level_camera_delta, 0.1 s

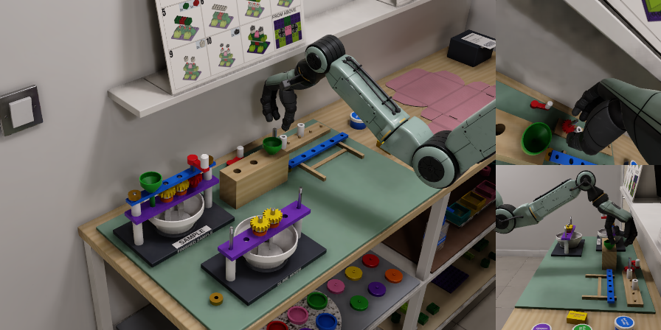R 102 848 1421, -1 100 1, -54 -2 84, 34, tips 19 30 149, 30 83 150, 8 83 150, -13 48 80. Base. Camera 1000, 1 57 82, 100 -3 0

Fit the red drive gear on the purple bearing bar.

R500514537501500501501t500500500r500501500
